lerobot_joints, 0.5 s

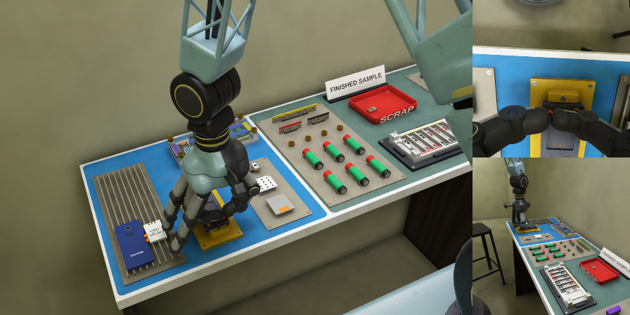R joints -4 39 9 125 -21 17 -59, 569 103 42, 0 -1 -100, 0 100 -1, 0, tips 0 -14 158, 30 103 173, 0 9 160, -30 100 174. Torso joints 549. Base. Camera -24 287 670, 73 -28 -62, -40 -91 -7
{"j1.pos": -3.7, "j2.pos": 39.2, "j3.pos": 9.2, "j4.pos": 124.7, "j5.pos": -21.0, "j6.pos": 17.4, "j7.pos": -59.0, "grip.pos": 0, "thumb_x.pos": 0.0, "thumb_y.pos": -13.7, "thumb_z.pos": 158.1, "index_x.pos": 30.3, "index_y.pos": 103.4, "index_z.pos": 173.2, "middle_x.pos": 0.0, "middle_y.pos": 9.2, "middle_z.pos": 159.8, "ring_x.pos": -30.3, "ring_y.pos": 100.3, "ring_z.pos": 174.2, "t1.pos": 549.4, "forward.pos": 0.0, "left.pos": 0.0, "turn_left.pos": 0.0}

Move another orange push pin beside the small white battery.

{"j1.pos": -3.6, "j2.pos": 39.0, "j3.pos": 9.3, "j4.pos": 124.7, "j5.pos": -20.9, "j6.pos": 17.6, "j7.pos": -59.1, "grip.pos": 0, "thumb_x.pos": 0.0, "thumb_y.pos": -2.7, "thumb_z.pos": 151.1, "index_x.pos": 30.3, "index_y.pos": 108.0, "index_z.pos": 169.9, "middle_x.pos": 0.0, "middle_y.pos": -7.8, "middle_z.pos": 149.9, "ring_x.pos": -30.3, "ring_y.pos": 94.5, "ring_z.pos": 176.7, "t1.pos": 549.4, "forward.pos": 0.1, "left.pos": 0.0, "turn_left.pos": 0.0}
